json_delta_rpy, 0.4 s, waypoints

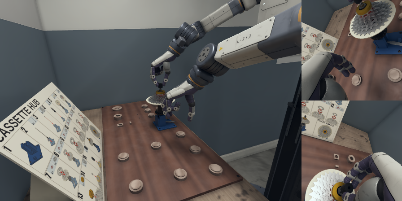R 540 14 1043, 2 1 -100, 100 -6 2, 12, tips 14 31 125, 24 59 126, 6 57 126, -10 42 59, -21 40 53. L 462 177 963, 0 0 -100, -91 42 0, 61, tips 15 -8 124, 24 -85 125, 6 -85 125, -10 -40 66, -21 -39 60. Base. Camera 488 693 1210, 13 -93 -34, -99 -13 -5

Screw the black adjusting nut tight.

{"right": {"position": {"x": -0.5, "y": 0.6, "z": 0.0}, "rotation": {"roll": -0.5, "pitch": 0.2, "yaw": -28.6}, "grip": 0.00, "thumb": {"thumb_x": 1.9, "thumb_y": 6.4, "thumb_z": -1.3}, "index": {"index_x": -1.2, "index_y": -4.0, "index_z": -1.2}, "middle": {"middle_x": -0.1, "middle_y": -3.1, "middle_z": -1.2}, "ring": {"ring_x": -0.5, "ring_y": 0.5, "ring_z": -0.4}, "little": {"little_x": 0.3, "little_y": 0.0, "little_z": -0.2}}, "left": {"position": {"x": 0.0, "y": 0.4, "z": 0.3}, "thumb": {"thumb_x": 0.1, "thumb_y": 0.6, "thumb_z": 0.0}, "index": {"index_x": 0.0, "index_y": -0.2, "index_z": 0.0}, "middle": {"middle_x": -0.1, "middle_y": 0.2, "middle_z": 0.3}, "ring": {"ring_x": -0.1, "ring_y": -0.1, "ring_z": -0.7}, "little": {"little_x": 0.2, "little_y": 0.0, "little_z": 0.2}}, "base": {"forward": 0.0, "left": -0.1, "turn_left": 0.0}}
